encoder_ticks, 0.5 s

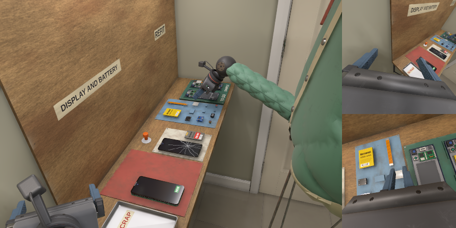R joints -12 15 31 108 39 -69 150, 574 -605 44, 64 5 -77, 8 -100 0, 20. L joints -17 9 13 140 56 -68 136, 534 235 283, 71 -59 -38, -67 -73 -13, 110. Torso joints 930. Base. Camera 192 428 665, 38 -75 -55, -91 -42 -6
1914,2215,2405,3274,2488,1261,3751,20,1854,2155,2197,3641,2683,1270,3600,110,930,0,0,2048

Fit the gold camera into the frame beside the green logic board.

1811,2132,2387,3407,2447,1273,3775,20,1855,2154,2195,3640,2681,1270,3600,110,930,0,0,2048
